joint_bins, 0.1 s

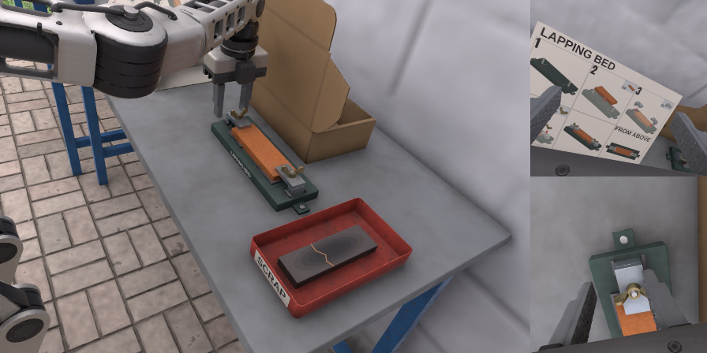R joints 77 23 -77 56 -104 89 -54, 579 -181 912, -1 1 -100, 100 -8 -1, 47. L joints 17 74 20 135 69 -68 -128, 439 305 1221, 91 -21 -37, -9 -94 32, 110. Torso joints 436. Camera 173 -745 1335, 52 55 -65, 80 -59 14

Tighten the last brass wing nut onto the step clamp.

129 127 126 127 129 127 102 111 128 128 129 128 128 128 128 255 128
